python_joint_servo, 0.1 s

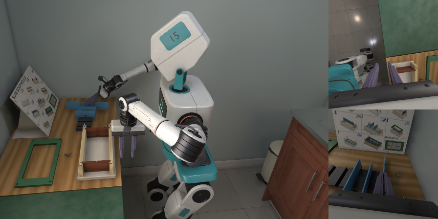R joints 56 88 -74 106 -132 30 47, 550 -490 60, 76 -5 -64, -6 -100 0, 3. L joints 148 57 -122 126 -55 87 151, 324 228 229, 2 -5 -100, 100 2 2, 34. Torso joints 325. Base. Camera 372 1125 1004, -18 -84 -52, -98 16 7
right.servo_j([0.970, 1.545, -1.294, 1.857, -2.311, 0.517, 0.826])
right.gripper.move(0.003)
left.servo_j([2.582, 0.999, -2.124, 2.203, -0.968, 1.512, 2.641])
left.gripper.move(0.034)
torso.move(0.325)
base.move(0.000, 0.000, 0.000)

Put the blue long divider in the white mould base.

right.servo_j([0.995, 1.564, -1.264, 1.881, -2.242, 0.559, 0.769])
right.gripper.move(0.000)
